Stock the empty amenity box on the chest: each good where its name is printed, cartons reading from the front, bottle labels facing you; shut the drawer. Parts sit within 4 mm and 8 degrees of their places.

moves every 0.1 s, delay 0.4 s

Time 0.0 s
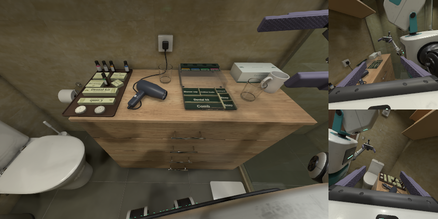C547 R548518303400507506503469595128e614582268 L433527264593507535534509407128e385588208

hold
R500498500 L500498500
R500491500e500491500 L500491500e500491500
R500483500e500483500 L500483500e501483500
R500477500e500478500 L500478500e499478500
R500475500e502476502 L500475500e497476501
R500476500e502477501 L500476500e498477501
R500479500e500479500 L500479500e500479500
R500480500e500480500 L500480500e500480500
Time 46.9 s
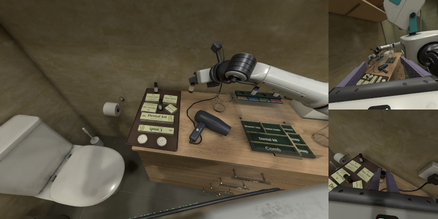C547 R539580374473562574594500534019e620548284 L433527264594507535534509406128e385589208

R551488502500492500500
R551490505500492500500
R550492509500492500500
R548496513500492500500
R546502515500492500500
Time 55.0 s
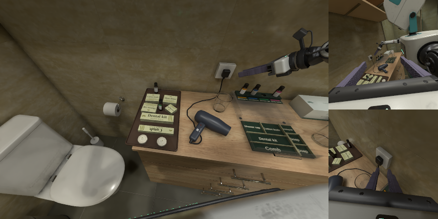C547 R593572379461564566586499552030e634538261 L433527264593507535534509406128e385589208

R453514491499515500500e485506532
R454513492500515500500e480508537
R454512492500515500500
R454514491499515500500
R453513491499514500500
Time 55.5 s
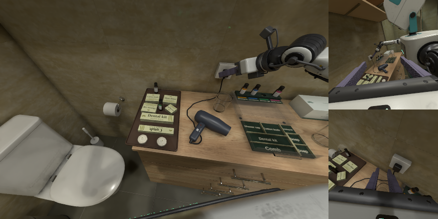C547 R566574373480566573596500527030e629541271 L433527264593507535534509406128e385589208

R453514490500514500500
R454515490500515500500
R454515490499515500500e440506536
R453515490499514500500e436490532
R453515490499514500500e436483526
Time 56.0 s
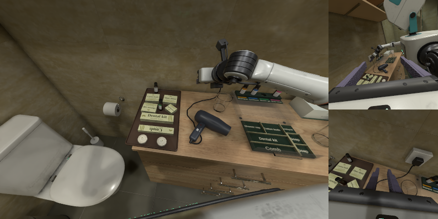C547 R543580369498566575600500503030e614546291 L433527264593507535534509406128e385588208

R453515490499514501500e433482519
R454515490499514501500e431480512
R458514490500513501500e437482505
R463512492500511501500e445488499 Le501500500
R472510494499508501500e458492496
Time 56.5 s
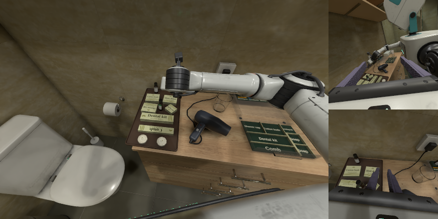C547 R515590363521567571596499472030e572544312 L433527264593507535534509406128e385589208

R480509495499505501500e471492496
R489506497
R496501499500500500500
hold
hold
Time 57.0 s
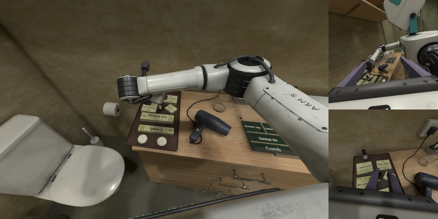C547 R496596358535568565588500453030e545537311 L433527264593507535534509406128e384589208

R502501505
R504503509
R505503509
R503504506
R502508504
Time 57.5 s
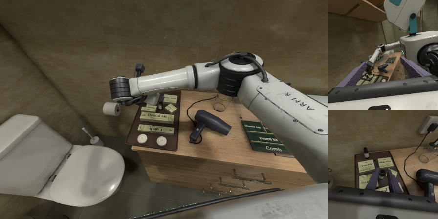C547 R494596358535568564588500452030e544537311 L433526264593507535534509406128e384588208

R501512503
R501512503
R501508502
R500504500
hold
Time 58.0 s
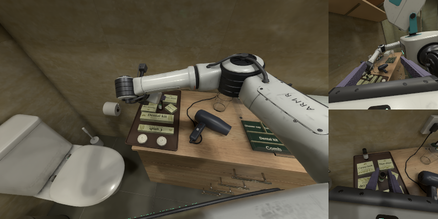C547 R496600362535568564588500452030e545539311 L433526264593507535534509406128e384588208

hold
hold
R500500500499500501486
hold
R500500500500500500500
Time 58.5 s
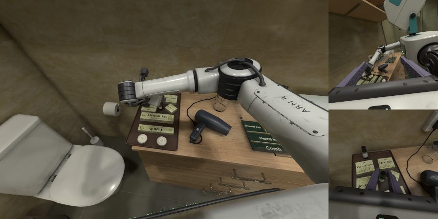C547 R496603362535568564588500452030e545540311 L433526264593507535534509406128e384588208

hold
hold
hold
R500500500500500500496
hold
hold
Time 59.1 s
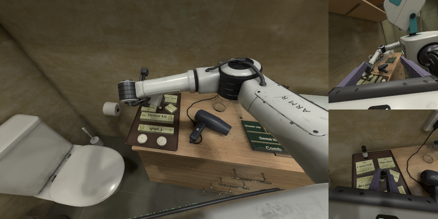C547 R496603362535568564588500452019e545540311 L433526264593507535534509406128e384588208

R501490501
R505480501500499500500
R517476502500497500500
R531478504500494500500
R542481505500493500500
R548483505499492500500
R550483506499491499500
R550483506500491499500
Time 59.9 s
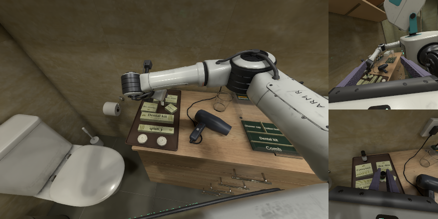C547 R503593363531568566590501457019e556534313 L433526264593507535534509406128e384588208

R550484506500492500500e559487480
R550484506500492500500
R550484506499491500500
R550484506499491500500
R550483506500492500500
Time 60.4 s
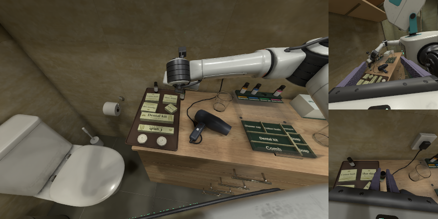C547 R527585366521568570596500471019e583529309 L433526264593507535534509406128e384588208

R550484506500492500500
R550485506500491500500
R551487506500491500500
R551489506500491499500
R551490506500491499500
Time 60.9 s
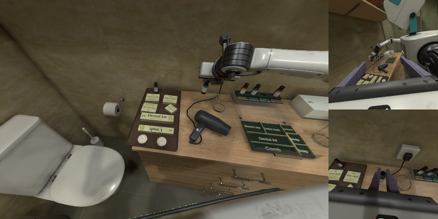C547 R558576370508569572599500489019e619528286 L433527264593507535534509406128e385589208

R551491506500490500500
R551492506500490500500
R551492506501491500500
R551493506501491499500
R552495506500490499500
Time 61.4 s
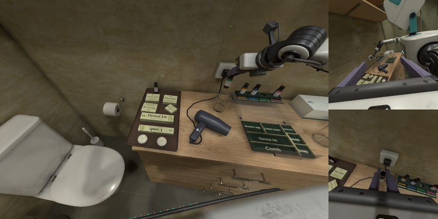C547 R586570373495569572600500507019e633533264 L433527264593507535534509406128e385589208

R552497506500490499500
R551500506500490499500
R550505505500491499500
R547515505500492500500
R542524505501492500500e494497517
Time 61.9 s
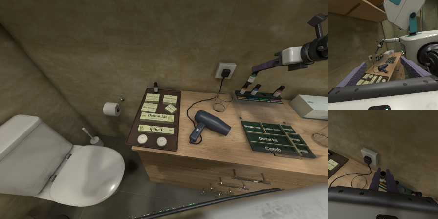C547 R614566377482568571597500525019e636535256 L433527264593507535534509406128e385589208

R533531504501494499500e493499516
R524532503501497498500e495501515
R516527502500498499500
R511520501500498500500
R506512500
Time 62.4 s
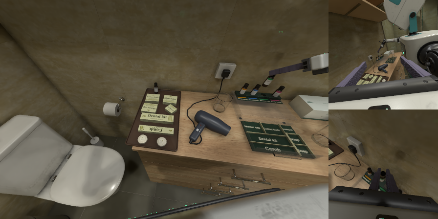C547 R638577379471568567592501539019e633534263 L433528264593507535534509406128e385589208

hold
hold
hold
R501505499499500499500
R501509498499499499500
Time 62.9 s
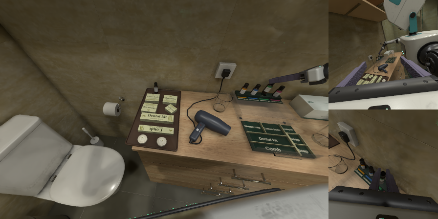C547 R643586380469568566591500542019e631535267 L433527264593507535534509406128e385589208

R500511498
R500510499
R500508500
R500507500
R500505500
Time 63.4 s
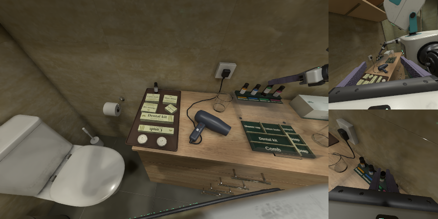C547 R644589379470569565590499543019e631536268 L433527264593507535534509406128e385589208

R500504500
hold
hold
hold
R500502500499500500511
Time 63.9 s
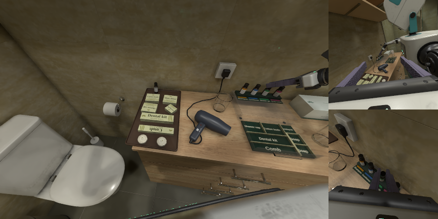C547 R644592379470569566590499543019e631537268 L433527264593507535534509406128e385589208

hold
R500502500500500500500
hold
hold
hold
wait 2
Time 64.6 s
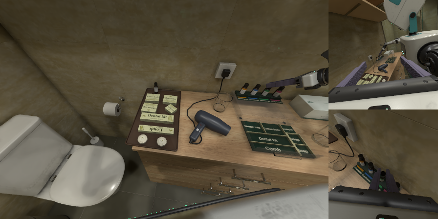C547 R644592379470569566590499543030e631537268 L433527264593507535534509406128e385589208

hold
hold
hold
R499488500
R495478499
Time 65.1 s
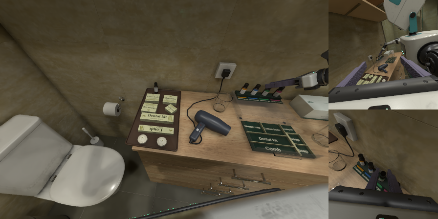C547 R644592379470569566590500543030e631537268 L433527264593507535534509406128e385589208

R479478495499500500500
R463484492498500499500
R451488490
R444492489498501500500
R441496488498501500500
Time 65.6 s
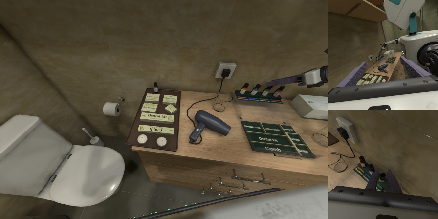C547 R642586379470569565591500542030e633535264 L433527264593507535534509406128e385589208

R440499487498500499500
R440503486
R441505485498500500500
R441506484497500500500
R441507484497500500500
